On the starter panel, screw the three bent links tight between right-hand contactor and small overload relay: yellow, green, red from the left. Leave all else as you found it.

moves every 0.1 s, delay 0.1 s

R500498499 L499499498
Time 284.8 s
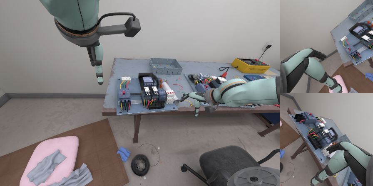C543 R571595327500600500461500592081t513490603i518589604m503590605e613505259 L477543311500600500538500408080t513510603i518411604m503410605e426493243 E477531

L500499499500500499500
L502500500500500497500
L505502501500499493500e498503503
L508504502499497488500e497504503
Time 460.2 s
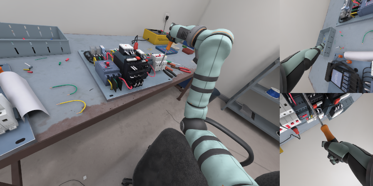C541 R546514372512486598401510513000t542567569i516535556m507533556e577579298 L412523295477596485527492404025t547413563i522379581m503371586e401513219 E472515

hold
hold
Rt502499503i502500497
Rt513480517i503501495
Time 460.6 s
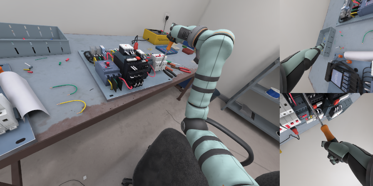C541 R546514372511486598401510513000t543566569i516535556m507533556e578579298 L412523295477596485527491404025t547413563i522379581m503371586e402513219 E472515

Rt520465518i504502493
Rt518465512i503503493
Rt513463504i502503493
Rt509459499i500504494
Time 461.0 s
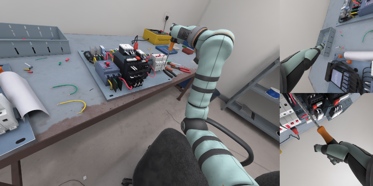C541 R546514372511486598401510513000t563535588i519534554m506533554e578579298 L412523295477596485527491404025t547413563i522379581m503371586e402513219 E472515

Rt506461495i498505495
Rt504467491i497506496
Rt504477489i497506497
Ri498507498
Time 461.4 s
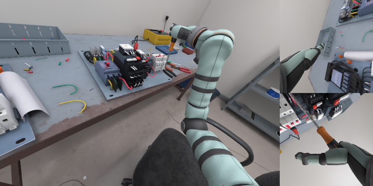C541 R546514372511486598401510513031t571491582i516534554m506533554e578579298 L412523295477596485527491404025t547413563i522379581m503371586e402513219 E472515

Rt503494495i500506498
Ri502505497
Rt494496503i504504495
Rt476494514i505503494
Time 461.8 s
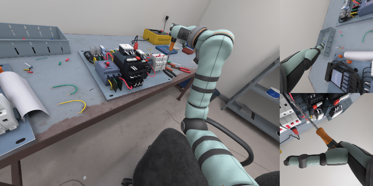C541 R546514372511486598401510513041t575482576i516536556m505534555e578579298 L412523295477596485527491404025t547413563i522379581m503371586e402513219 E472515

Rt476495513i505502492
Rt475496512i504502492
Rt474498508i502503492
Rt471498506i498504493
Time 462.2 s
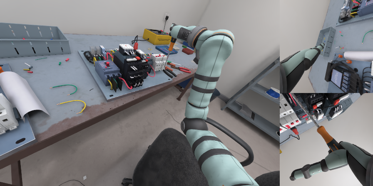C541 R546514372511486598401510513043t547478593i520534553m506533554e578579298 L412523295477596485527491404025t547413563i522379581m503371586e402513219 E472515

Rt473498503i496505495
Rt481500501i496506496
Ri497507498
Ri498507498
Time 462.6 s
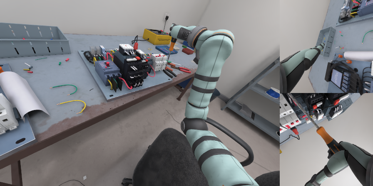C541 R546514372511486598401510513045t516477598i516534554m506534554e578579298 L412523295477596485527491404025t547413563i522379581m503371586e402513219 E472515

hold
hold
Rt499503502i504500496
Rt499511505i505500494
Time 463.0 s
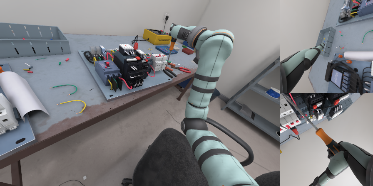C541 R546514372511486598401510513047t514476597i515536556m505535555e578579298 L412523295477596485527491404025t547413563i522379581m503371586e401513219 E472515

Rt499522507i505501493
Rt499528506i505503493
Rt499533504i503504494
Rt499521502i500504495
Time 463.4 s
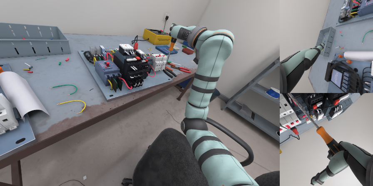C541 R546514372511486598401510513021t512500605i520533553m506533554e578579298 L412523295477596485527491404025t547413563i522379581m503371586e401513219 E472515

Rt500514500i496505496
Rt500509499i496506497
Rt501508498i497507498
Ri498507498
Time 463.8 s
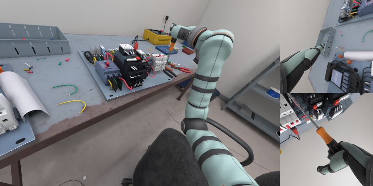C541 R546514372511486598401510513001t512520605i516534554m506534554e578579298 L412523295477596485527491404025t547413563i522379581m503371586e401513219 E472515

Ri499506497
hold
R502499501500501501500
R516505517496508509500
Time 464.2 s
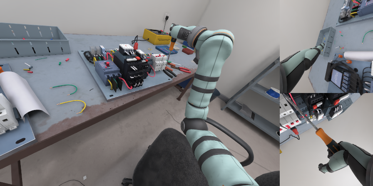C541 R546514373512486598401510513000t513524604i515536556m505535555e578579298 L412523295477596485527491404025t547413563i522379581m503371586e401513219 E472515

R530512532491516517500
R533518534487519519500e480500503
R530523528484518519500e478497504
R528527521483517518500e481496504
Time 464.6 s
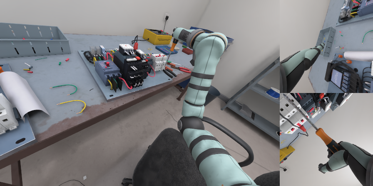C541 R559522385534506594406491534000t513524604i515536556m505535555e571578299 L412523295477596485527491404025t547413563i522379581m503371586e401513219 E472515

R527530517481518517500
R525533514480518517500
R523534509481517518500
R520537504481517518500
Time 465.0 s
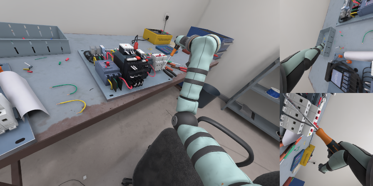C541 R571537392549542576422482560000t513524604i515536556m505535555e565576300 L412523295477596485527491404025t547413563i522379581m503371586e402513219 E472515

R517538499480517517500
R514538494480517517500
R511538490481516517500
R505536486482515516500
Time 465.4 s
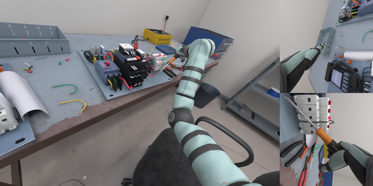C541 R578556391549573547444485582000t513524604i515536556m505535555e560574300 L412523295477596485527491404025t547413563i522379581m503371586e402513219 E472515

R498532484483514514500
R492523484487511511500
R487514484491508508500
R485511484492507507500
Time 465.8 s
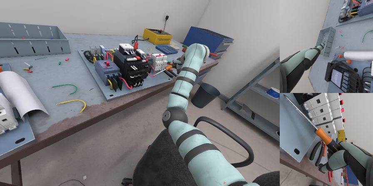C541 R576570384540589521462495593000t513524604i515536556m505535555e553575299 L412523295477596485527491404025t547413563i522379581m503371586e402513219 E472515

R485510485493506506500
R491505491495503503500
R497500496498501501500
hold
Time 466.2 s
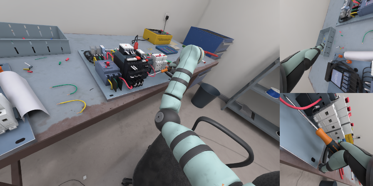C541 R571574379535593511469500595000t513524604i515536556m505535555e548576298 L412523295477596485527491404025t547413563i522379581m503371586e402513219 E472515

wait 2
R500498499
hold
R500498500
hold
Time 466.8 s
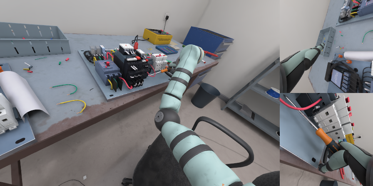C541 R571574379535593511469500595000t513524604i515536556m505535555e548576298 L412523295477596485527491404025t547413563i522379581m503371586e402513219 E472515

R500497499
hold
hold
Rt500484500i504499495
Rt500498500i504499492
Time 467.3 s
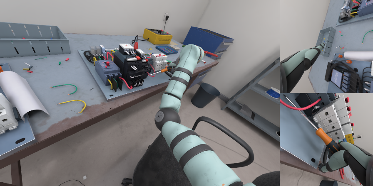C541 R571574379535593511469500595001t513522604i516536556m505535555e548575298 L412523295477596485527491404025t547413563i522379581m503371586e402513219 E472515

Rt500503500i505500491
Ri505502492
Ri503504494
Ri500505496
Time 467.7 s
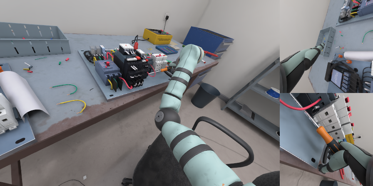C541 R571574379535593511469500595000t513524604i521532552m506533554e548575298 L412523295477596485527491404025t547413563i522379581m503371586e402513219 E472515

Ri496506498
Ri496507499
hold
hold
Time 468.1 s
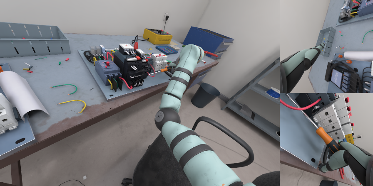C541 R571574379535593511469500595000t513524604i516535555m506534555e548575298 L412523295477596485527491404025t547413563i522379581m503371586e402513219 E472515

hold
hold
Ri500497506m500498509
Rt500501500i500497507m500502513
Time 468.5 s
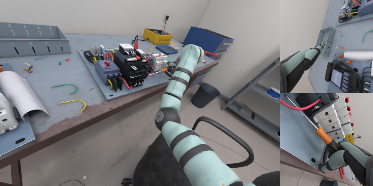C541 R571574379535593511469500595000t513525604i516535557m506534556e548575298 L412523295477596485527491404025t547413563i522379581m503371586e402513219 E472515

Ri501499508m500503514
Rt500499500i501500509m499505514
Ri500498507m500499508
Ri500497505m500496505
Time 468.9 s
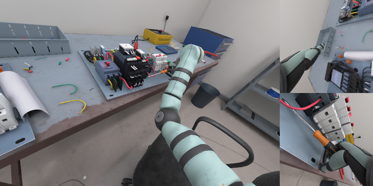C541 R571574379535593511469500595000t513525604i517532569m505536574e548575298 L412523295477596485527491404025t547413563i522379581m503371586e402513219 E472515

Ri499496503m500495504
Ri498495503m500497506
Ri498495503m500499507
Ri498497504m500500507
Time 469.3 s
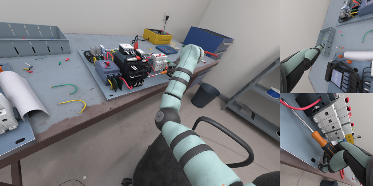C541 R571574379535593511469500595000t513524604i515527573m505532581e548575298 L412523295477596485527491404025t547413563i522379581m503371586e402513219 E472515

Ri500500507m499501507
Ri502505510m499501506
Ri503509513
Ri502512513m500500502
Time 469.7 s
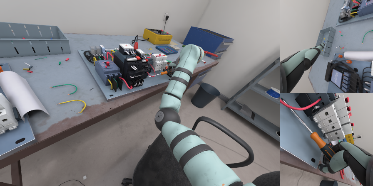C541 R571574379535593511469500595000t513524604i516530584m504533588e548575298 L412523295477596485527491404025t547413563i522379581m503371586e402513219 E472515

Ri501511511
Ri501505507
Ri500499504
Ri500497502
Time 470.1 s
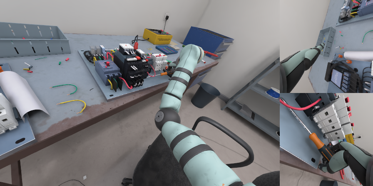C541 R571574379534593511469500595000t513524604i518539596m505533589e548575298 L412523295477596485527491404025t547413563i522379581m503371586e402513219 E472515

Ri500499503m501499499
Ri501501504
Ri501502504
hold
Ri499500501
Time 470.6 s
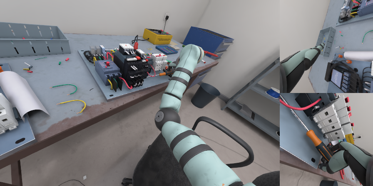C541 R571574379534593511469500595000t513524604i518540601m505532589e548575298 L412523295477596485527491404025t547413563i522379581m503371586e402513219 E472515

hold
hold
hold
hold
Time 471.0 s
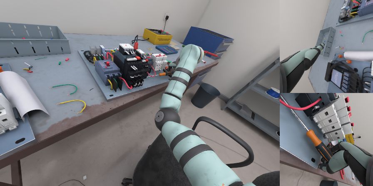C541 R571574379534593511469500595000t513524604i517540601m505532589e548575298 L412523295477596485527491404025t547413563i522379581m503371586e402513219 E472515

Rm499501500
hold
hold
hold
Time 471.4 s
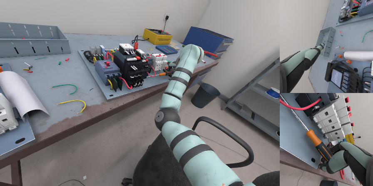C541 R571574379534593511469500595000t513524604i517540601m505533589e548575298 L412523295477596485527491404025t547413563i522379581m503371586e402513219 E472515

Rm501499500
Rm501498500
Rm501498500
Rm501498499
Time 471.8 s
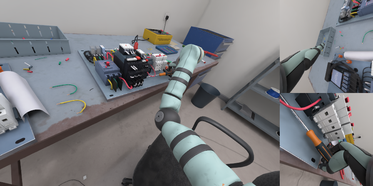C541 R571574379534593511469500595000t513524604i517540601m505532589e548575298 L412523295477596485527491404025t547413563i522379581m503371586e402513219 E472515

hold
Rm500500499
Rm500501499
Rt500498500i500517504m498531518
